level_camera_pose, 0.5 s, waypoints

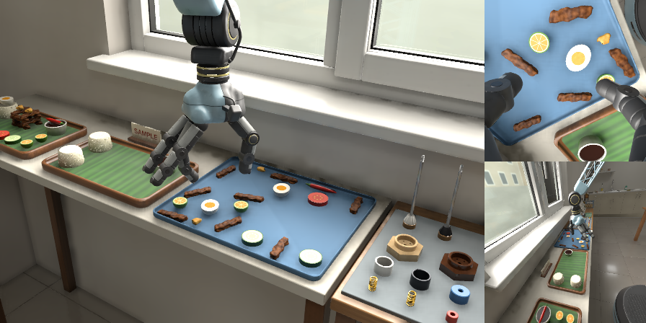R -45 448 847, 2 100 -9, -92 -1 -39, 85, tips 0 -62 176, 30 124 158, 0 46 176, -30 125 157. Camera 1336, 1 45 89, 100 -2 0
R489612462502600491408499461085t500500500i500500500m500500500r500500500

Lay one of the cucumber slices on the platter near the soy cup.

R499614451503599487410497457056t500517493i500501500m500487483
